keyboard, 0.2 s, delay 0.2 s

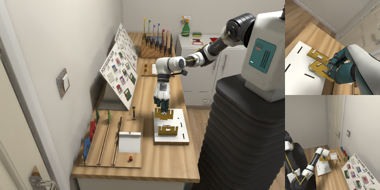R 111 671 835, -1 100 -5, -11 -5 -99, 0, tips 14 40 124, 23 54 125, 5 53 125, -10 43 56, -22 42 51. Base. Camera 810, 0 57 82, 100 0 0

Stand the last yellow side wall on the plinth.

> d2 f9 q1
